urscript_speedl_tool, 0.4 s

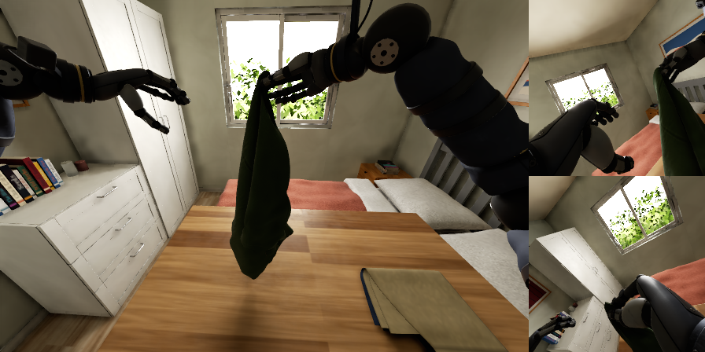R 8 5 432, -93 32 20, 21 0 98, 0, tips 16 40 126, 21 53 126, 8 52 126, -12 47 121, -28 49 109. L -209 68 425, 54 75 38, -35 62 -70, 73, tips 15 -2 124, 21 -91 126, 4 -91 125, -13 -91 121, -27 -92 108. Base. Head 3 29. Camera 667, 0 48 88, 100 0 0

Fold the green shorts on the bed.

speedl(in_tool([0.049, -0.008, -0.043, 0.00, -0.08, 0.01]), a=5) # right
rq_move(255) # right
set_thumb([0.000, 0.000, 0.000]) # right
set_index([0.000, 0.000, 0.000]) # right
set_middle([0.000, 0.000, 0.000]) # right
set_ring([0.000, 0.000, 0.000]) # right
set_little([0.000, 0.000, 0.000]) # right
speedl(in_tool([-0.028, 0.060, 0.008, -0.10, 0.34, -0.49]), a=5) # left
rq_move(60) # left
set_thumb([0.000, 0.000, 0.000]) # left
set_index([0.000, 0.000, 0.000]) # left
set_middle([0.000, 0.000, 0.000]) # left
set_ring([0.000, 0.000, 0.000]) # left
set_little([0.000, 0.000, 0.000]) # left
set_base([0.000, 0.000, 0.000])
set_head([0.00, 0.00])
